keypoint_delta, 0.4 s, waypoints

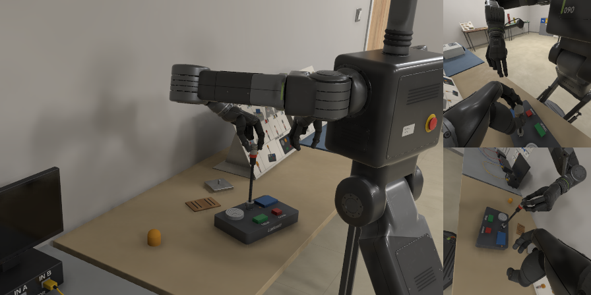R 298 576 1580, 0 100 0, -96 0 -29, 40, tips 15 19 124, 24 74 125, 6 74 126, -10 40 66, -21 39 59. L 122 550 1474, 27 84 -47, -86 0 -51, 19, tips 16 -29 124, 23 -63 126, 4 -63 125, -10 -42 56, -22 -41 51. Base. Camera 799, 2 35 94, 100 -5 0

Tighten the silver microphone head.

R500500500495500498504500501t500499500i500500500m500500500r500500499l501500499 L472500468561500525543500587t499508500i501492500m502489500r500503505l501502505 B500500500
